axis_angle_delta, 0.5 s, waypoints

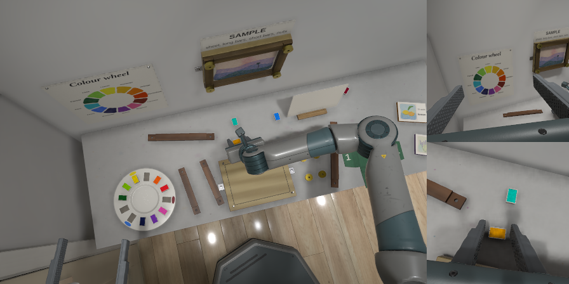R 672 -218 822, 48 -12 -87, -24 -97 0, 46. L 565 264 1270, 81 -55 -21, -55 -83 6, 128. Base. Camera 465 19 2000, 20 -13 -97, -54 -84 0

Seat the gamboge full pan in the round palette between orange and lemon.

right position: 0.0 0.2 1.4; rotation: -0.21 -0.26 0.94 1.1; gripper: 2.5
left position: 0.0 0.0 0.0; rotation: 0.45 0.89 -0.02 0.1
base: 0.0 0.0 0.0
